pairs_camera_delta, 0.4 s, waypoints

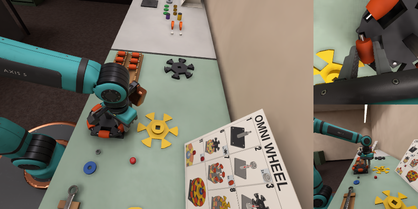R -126 80 593, -5 60 79, -82 -48 31, 25. Camera 581, 5 -60 -80

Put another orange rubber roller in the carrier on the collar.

position x=-1 y=+4 z=+6 grip=-24
